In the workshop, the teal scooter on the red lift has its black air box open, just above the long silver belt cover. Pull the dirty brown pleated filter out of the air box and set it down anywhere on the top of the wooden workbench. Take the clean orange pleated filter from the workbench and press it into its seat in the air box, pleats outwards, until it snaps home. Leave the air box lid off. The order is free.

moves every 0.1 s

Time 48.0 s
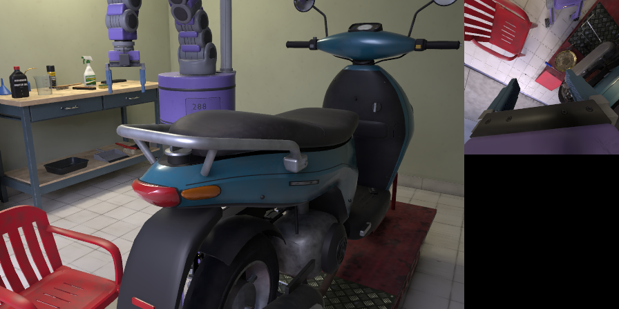C516 R411547587500600500597500523094e429437621

R501498501
R501500501
R501504502e500506499
R501510502e500512500
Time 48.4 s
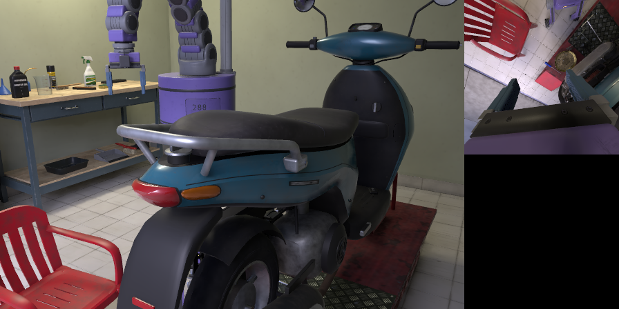C516 R411549587500600500597500523094e429438621

R501515501e500518500
R501520501e500522499
R500524501e499524498
R500523501e499523497
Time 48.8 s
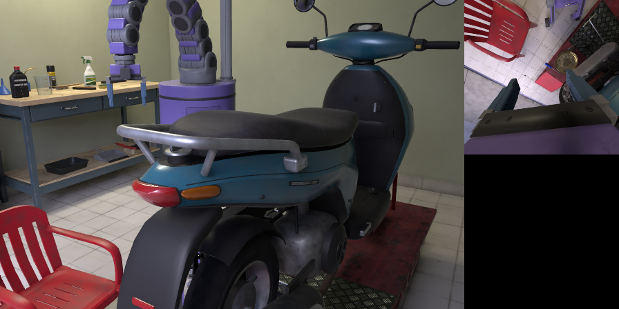C516 R411559586500600500597500523094e428448621

R501518501e500520499
R501517502e501519500
R501518502e500520499
R501518501e500520499
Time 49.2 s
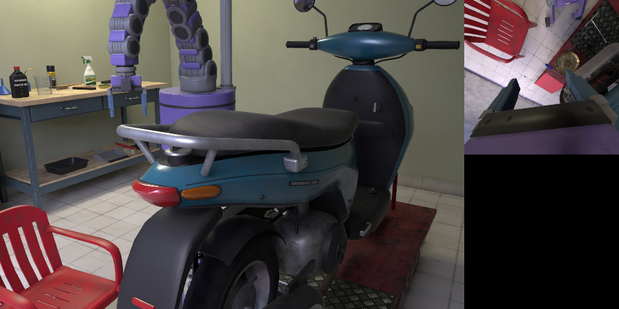C516 R411567587500600500597500523094e428456620

R501518501e500520499
R501517502e500520500
R500518501e500521500
R500520501e500522499
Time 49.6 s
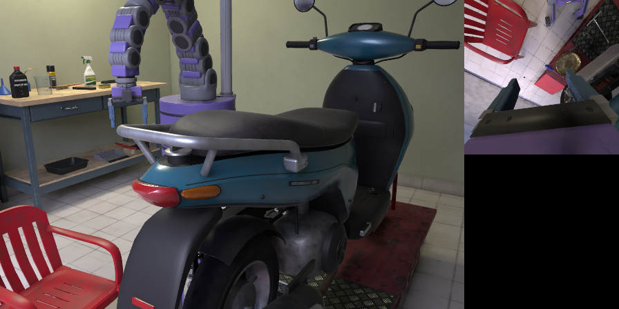C516 R411576586500600500597500523094e428465621

R501520501e500521499
R501518501e500520499
R501517501e500520500
R501518501e500521500
